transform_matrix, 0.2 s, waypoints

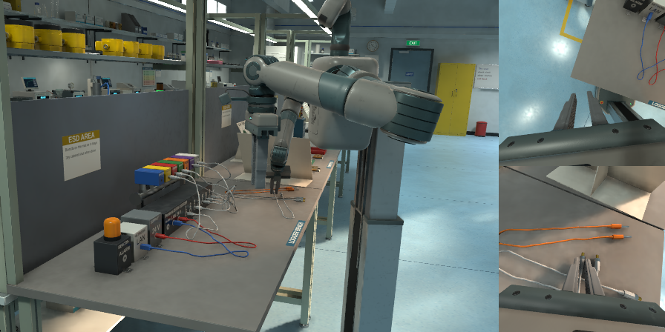R 191 -619 829, 1 -57 -82, -100 -2 0, 13. L 334 496 1149, 0 0 -100, 20 -98 0, 27. Base. Camera 392 1532 1405, -3 -98 -21, -100 3 4
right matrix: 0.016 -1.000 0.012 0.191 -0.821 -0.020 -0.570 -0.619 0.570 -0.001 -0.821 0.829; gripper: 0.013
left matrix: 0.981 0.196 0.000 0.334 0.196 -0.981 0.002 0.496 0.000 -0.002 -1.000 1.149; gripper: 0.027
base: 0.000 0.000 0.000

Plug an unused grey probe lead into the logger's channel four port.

right matrix: 0.016 -1.000 0.013 0.191 -0.821 -0.020 -0.571 -0.612 0.571 -0.002 -0.821 0.867; gripper: 0.000
left matrix: 0.981 0.196 -0.001 0.333 0.196 -0.981 0.002 0.496 -0.001 -0.002 -1.000 1.149
